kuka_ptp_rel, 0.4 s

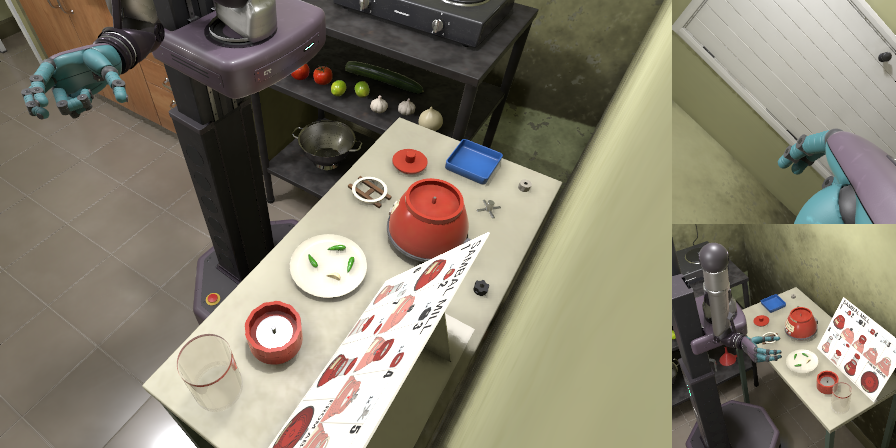R joints 103 33 -5 148 134 96 -97, 141 -362 430, 90 -43 -4, -42 -90 15, 81, tips 15 -2 124, 24 92 126, 6 96 125, -10 40 66, -21 39 60. Torso joints 846. Base. Camera 738 -569 803, -40 51 -77, 79 62 0

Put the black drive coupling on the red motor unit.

PTP_REL {A1 -14.16, A2 1.73, A3 0.74, A4 -8.06, A5 -4.92, A6 -12.49, A7 5.16}
GRIP(47.2)
SET_thumb({thumb_x 0.1, thumb_y 17.1, thumb_z 0.0})
SET_index({index_x -0.1, index_y -14.7, index_z 0.3})
SET_middle({middle_x 0.0, middle_y -15.9, middle_z 0.0})
